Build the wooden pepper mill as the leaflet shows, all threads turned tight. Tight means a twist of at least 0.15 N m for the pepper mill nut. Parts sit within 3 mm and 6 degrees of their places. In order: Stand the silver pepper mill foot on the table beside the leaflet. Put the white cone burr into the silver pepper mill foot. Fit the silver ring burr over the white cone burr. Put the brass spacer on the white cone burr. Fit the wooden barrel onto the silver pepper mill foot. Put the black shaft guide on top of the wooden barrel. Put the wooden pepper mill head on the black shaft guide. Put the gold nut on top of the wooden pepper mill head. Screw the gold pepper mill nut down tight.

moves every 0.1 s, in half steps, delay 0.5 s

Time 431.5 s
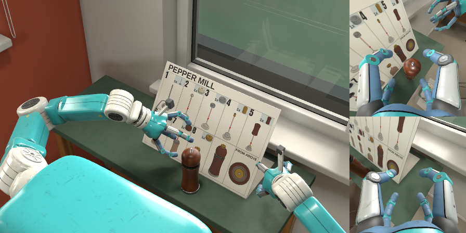C542 R566740456498564577572554457066t500460623i540500623m500539623r461500623e601721353 L501727486579561505547444432081t500548623i544500623m500454623r454500623e390719500

L440520583502480502500t500496499i491500498m500509498r509500498
L444522584502478502500t500496500i499500500m500503500r503500500
L445526586500478500500t500496499i497500499m500504499r504500499
L447528586500476500500t500492498i492500497m500509497r509500497
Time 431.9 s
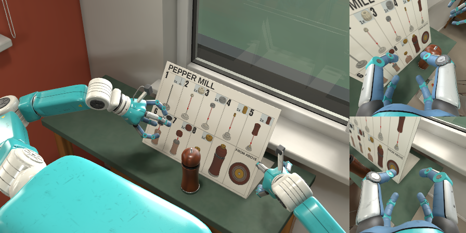C542 R566740456498564577572554457066t500460623i540500623m500539623r461500623e601721353 L485729504577562513555444438062t500540623i533500623m500465623r465500623e373715494

L451532585502474500500t500499500i500500501m500501500r501500500
L453534585502472500500t500499501i504500501m500496501r496500501
L455538585502472500500m500494502
L455538587502472500500
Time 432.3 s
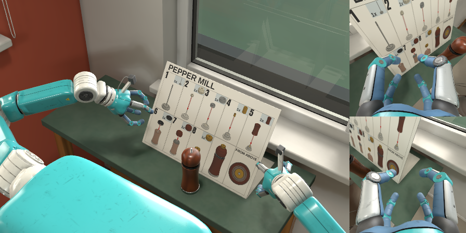C542 R566740456498564577572554457066t500460623i540500623m500539623r461500623e601721353 L472734523574563524565445447050t500534623i529500623m500471623r471500623e364713489

L457540586502472498500
L457540586502472498500
L457540586502472498500
L457538586502474498500
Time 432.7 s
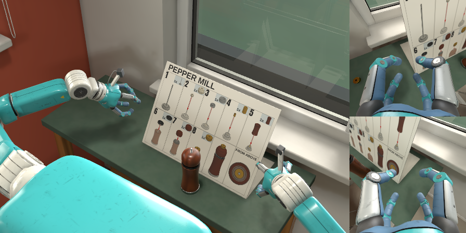C542 R566740456498564577572554457066t500460623i540500623m500539623r461500623e601721353 L462741543567563539574445461046t500531623i528500623m500472623r472500623e363715487

L456540583502474498500
L458540578502474498500
L464536566502478498500
L469528555502484498500
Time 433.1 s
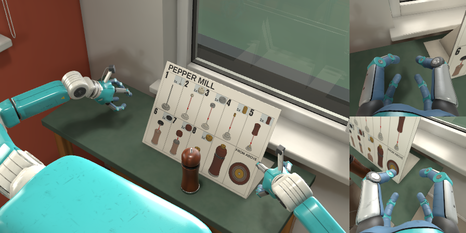C542 R566740456498564577572554457066t500460623i540500623m500539623r461500623e601721353 L452751563558562553580445476048t500531623i531500623m500470623r469500623e366721488

L478522536502488500500
L488516519502490500500
L495508507
L498500502500498500500
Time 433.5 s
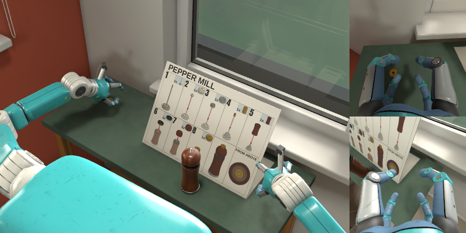C542 R566740456498564577572554457066t500460623i540500623m500539623r461500623e601721353 L443760581548560564582444491048t500531623i531500623m500470623r469500623e373726490

hold
hold
L500498498
L500502500
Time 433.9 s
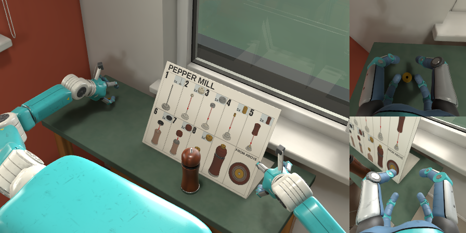C542 R566740456498564577572554457066t500460623i540500623m500539623r461500623e601721353 L438765588543559568582443498048t500531623i531500623m500470623r469500623e376728491

L498506500
L500508498
L500508498
L500508498
L498508498
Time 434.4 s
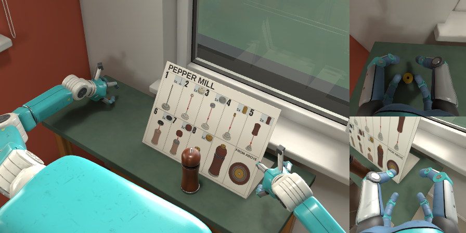C542 R566740456498564577572554457066t500460623i540500623m500539623r461500623e601721353 L438766588543560568582443498048t500531623i531500623m500470623r469500623e376729491

L498508498
L498508500
L498508500
L500508498
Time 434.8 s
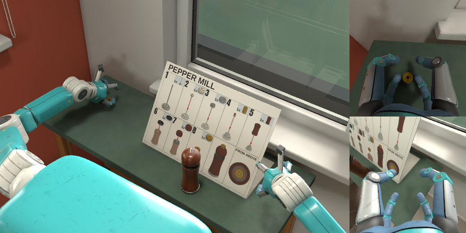C542 R566740456498564577572554457066t500460623i540500623m500539623r461500623e601721353 L439768588543559568582443498048t500531623i531500623m500470623r469500623e377730491

L500508498
L500508498
L500508498
L498508500
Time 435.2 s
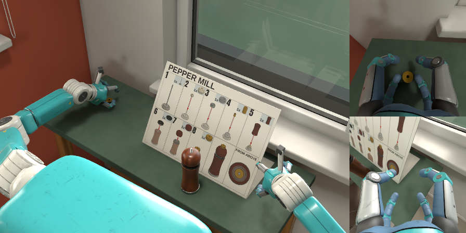C542 R566740456498564577572554457066t500460623i540500623m500539623r461500623e601721353 L438770588542560568582443498048t500531623i531500623m500470623r469500623e377731491

L498496500
hold
Lr498500501
hold
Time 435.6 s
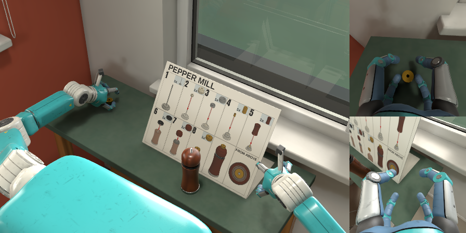C542 R566740456498564577572554457066t500460623i540500623m500539623r461500623e601721353 L439772588543559568582443498048t500531623i531500623m500470623r470500623e378732491

hold
hold
hold
hold
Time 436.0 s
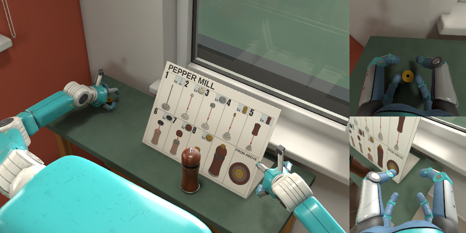C542 R566740456498564577572554457066t500460623i540500623m500539623r461500623e601721353 L438772588543560568582443498048t500531623i531500623m500470623r470500623e378731491

hold
Lt500495500i496500500m500505500r505500500
hold
Lt500494500i496500500m500505500r506500500
Lt500496500i496500500m500504500r505500500
Lt500499499i499500500m500502499r502500499
Lt500497498i495500498m500507497r507500497
Lt500494498i492500497m500510496r510500496
Lt500495498
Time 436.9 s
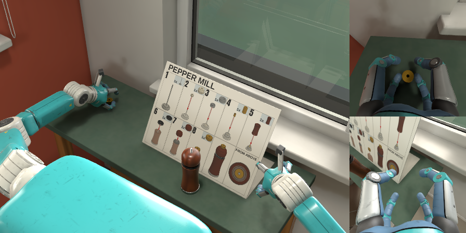C542 R566740456498564577572554457066t500460623i540500623m500539623r461500623e601721353 L438772588543560568582443498039t500526623i527500623m500474623r473500623e378731491

Lm500509497
hold
hold
L503482492500502498500
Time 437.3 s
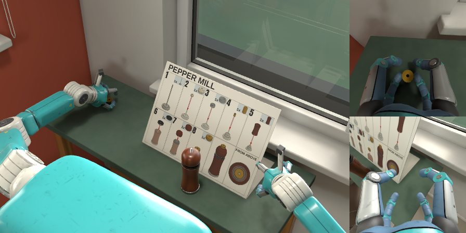C542 R566740456498564577572554457066t500460623i540500623m500539623r461500623e601721353 L438772588543560568582443498033t500522622i522500621m500476622r476500623e378731491

L510468485500506498500
L522454466500510500500
L536446450500512500500
L546444437500512500500
L551444430500514500500
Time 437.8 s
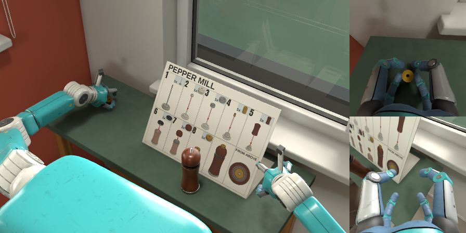C542 R566740456498564577572554457066t500460623i540500623m500539623r461500623e601721353 L439772588543559568582443498029t500519620i518500620m500476622r476500623e377731491

L551444426500514500500
L551446426500514500500
L553448426500516500500
L555448426500516500500
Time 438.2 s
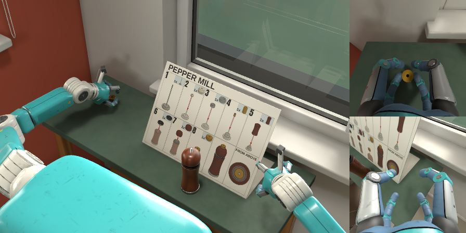C542 R566740456498564577572554457066t500460623i540500623m500539623r461500623e601721353 L445762580548559565582443492029t500519620i518500620m500476622r476500623e372727490

L555450426500516500500
L554450424500516500500
L554450424500518500500
L556452424500518500500
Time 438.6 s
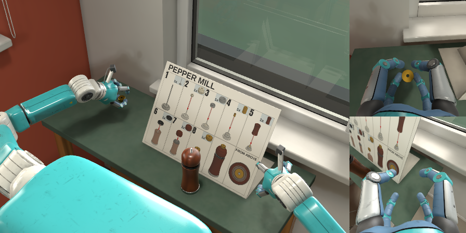C542 R566740456498564577572554457066t500460623i540500623m500539623r461500623e601721353 L457751563554559559581443483029t500519620i518500620m500476622r476500623e370724489

L556454424500518498500
L556454424500520498500
L556454424498520500500
L556456422498520500500
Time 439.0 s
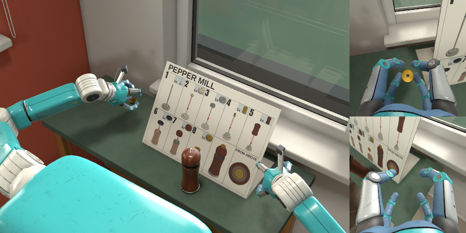C542 R566740456498564577572554457066t500460623i540500623m500539623r461500623e601721353 L469741547561559552578444473029t500519620i518500620m500476622r476500623e372722491

L558460420500522500500
L558462420500522500500
L558466422500524500500
L558472420500526500500
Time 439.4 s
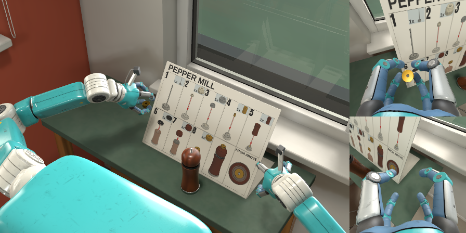C542 R566740456498564577572554457066t500460623i540500623m500539623r461500623e601721353 L481731530568559543573443462029t500519620i518500620m500476622r476500623e378720495

L560476419500526500500
L562484419500526500500
L562494419500526500500
L557504424500526500500
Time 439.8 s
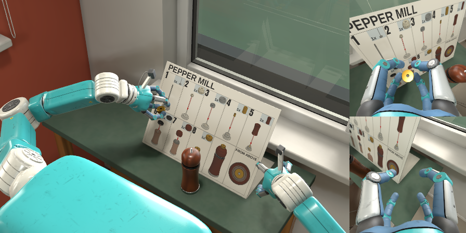C542 R566740456498564577572554457066t500460623i540500623m500539623r461500623e601721353 L495723513574559531566443451029t500519620i518500620m500476622r476500623e390719500

L548512435500522500500
L538518450500518500500
L526520467500514498500
L514516482500510498500
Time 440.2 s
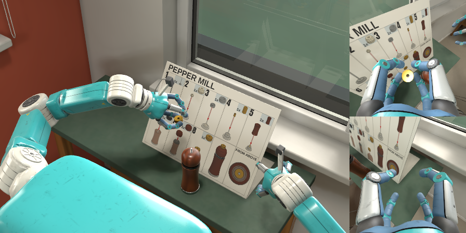C542 R566740456498564577572554457066t500460623i540500623m500539623r461500623e601721353 L508719495579559516555443439029t500519620i518500620m500476622r476500623e405719502

L503508492
L498500498500502500500
hold
hold
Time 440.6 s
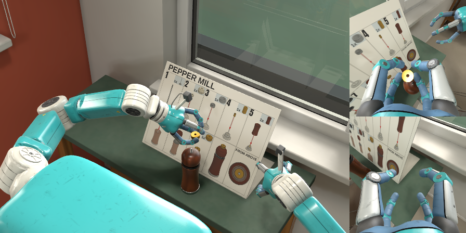C542 R566740456498564577572554457066t500460623i540500623m500539623r461500623e601721353 L519723482580560504545443431029t500519620i518500620m500476622r476500623e414722501

hold
L496498500
L492500499
L488500499
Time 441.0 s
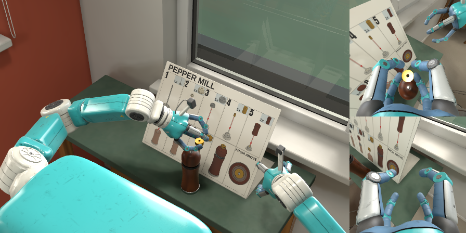C542 R566740456498564577572554457066t500460623i540500623m500539623r461500623e601721353 L520725480581559501542443430029t500519620i518500620m500476622r476500623e414723501

L488500499
L488500497
L488500497
L488500499
L490500499
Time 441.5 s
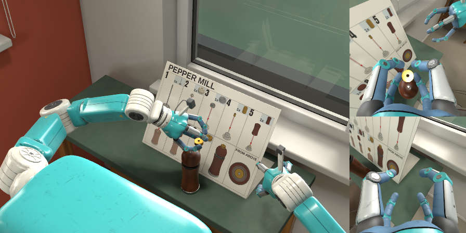C542 R566740456498564577572554457066t500460623i540500623m500539623r461500623e601721353 L519725481581559501543443430029t500519620i518500620m500476622r476500623e413723501

L490500499
L490502497
L492506497
L496508498
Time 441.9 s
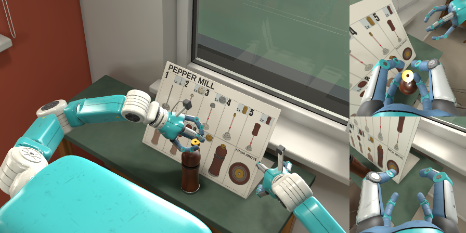C542 R566740456498564577572554457066t500460623i540500623m500539623r461500623e601721353 L516726480581559501543443430029t500519620i518500620m500476622r476500623e410724501

L498508500
L500508498
L500508498
L498508500
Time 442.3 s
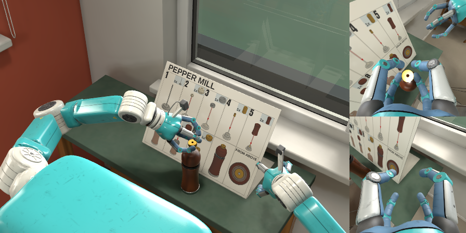C542 R566740456498564577572554457066t500460623i540500623m500539623r461500623e601721353 L514727480581559501542443430029t500519620i518500620m500476622r476500623e408725500

L498508500
L498508500
L500508498
L500508498
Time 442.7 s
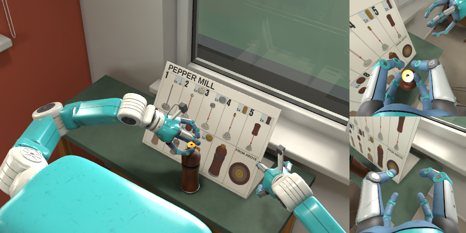C542 R566740456498564577572554457066t500460623i540500623m500539623r461500623e601721353 L514729480581559501543443430029t500519620i518500620m500476622r476500623e408726500

L498510500
L500496500
hold
hold
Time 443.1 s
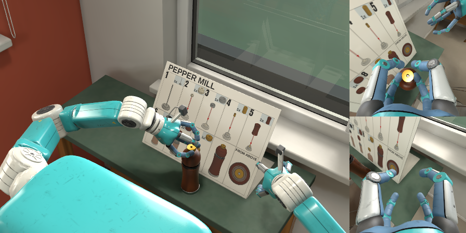C542 R566740456498564577572554457066t500460623i540500623m500539623r461500623e601721353 L514732480581559501542443430029t500519620i518500620m500476622r476500623e407727499

hold
hold
hold
Lt500501500i501500500m500507497r507500497
